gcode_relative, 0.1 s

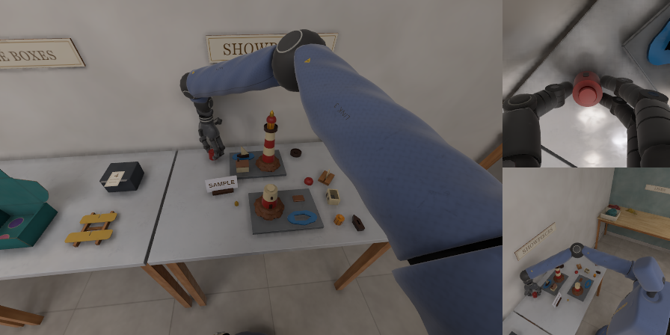R 882 237 33, 0 0 -100, -62 -79 0, 39, tips 0 -31 177, 15 31 178, -15 30 178. Base. Camera 140 4 650, 72 4 -69, 5 -100 0

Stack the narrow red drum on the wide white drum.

G91 G1 X0.0 Y0.0 Z0.0 A0.0 B0.0 C0.0 S21.5
M100 (thumb) 0.0 2.3 -1.0
M100 (index) 0.0 -1.3 0.0
M100 (middle) 0.0 -1.8 -0.6
